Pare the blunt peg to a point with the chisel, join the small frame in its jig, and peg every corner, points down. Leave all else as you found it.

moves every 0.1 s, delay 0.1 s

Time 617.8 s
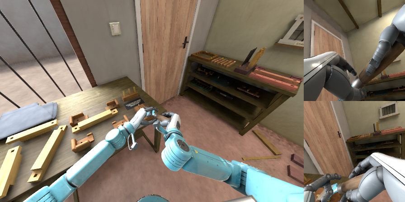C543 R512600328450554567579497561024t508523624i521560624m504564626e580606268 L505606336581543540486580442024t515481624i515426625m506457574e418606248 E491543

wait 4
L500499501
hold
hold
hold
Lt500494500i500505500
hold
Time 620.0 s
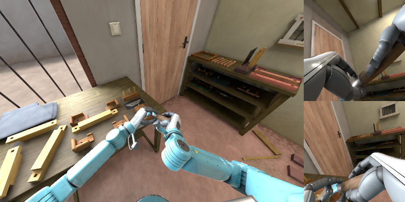C543 R512600328450554567579497561024t508522624i521560624m504564626e580606268 L505606337581543541487580442014t515477624i516440625m506457574e418607248 E491543

Li503516494m500500497
Rt501518495i500493497m501491496 Lm500500497
Rt502521494i500491496 Lm500500497
Rt502523494i499490496m500490496 Lm500500497
Rm500490496
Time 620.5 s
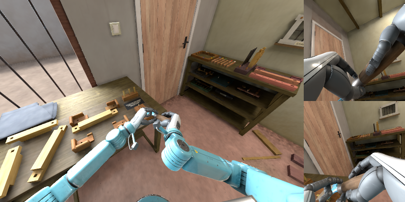C543 R512600328450555567579497561024t508523624i522559624m504564625e580606268 L505606337581543541487580442012t515476624i516440625m507456569e418607248 E491543

Lm500500497
hold
Lm500500497
hold
hold
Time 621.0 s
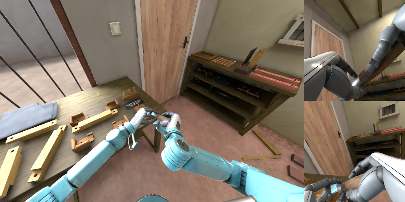C543 R512600328450554567579497561024t508523624i521559624m504564625e580606268 L505606337581543541487580441012t515476624i516440625m507456565e418607248 E491543

Lm500499498
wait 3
Rt501512498i500495498m500495498
Rt500501500i500499500m500499500
Rt500499500i500501500m500501500
Rt500499500i500502500m500502500
Rt500499500i500502500m500502500
Rt500498500i500503500m500503500
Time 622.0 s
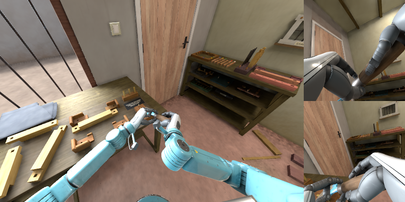C543 R512600328450555567579497561028t508520624i521561624m504566626e580606268 L505606337581543540487580441013t515476624i516440625m507455563e418607248 E491543

Rt503497500i500508501m500506500
Rt505498500i500508501
Rt505501500i500507501
Rt504503500
Lt502482495
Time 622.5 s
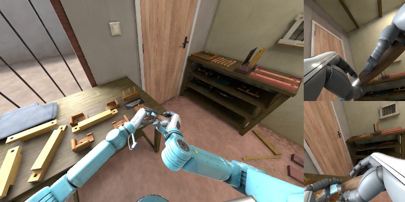C543 R512600328450555567579497561038t513518624i521571625m504572626e580606268 L505606337581543540487580441013t515476624i516441625m507455563e418607248 E491543

Ri500501500
hold
Rt501501500
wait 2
R501500499502501498500
R501501498503501496500
R501501497504501495500t500501500
R502501496504502496500t500502500
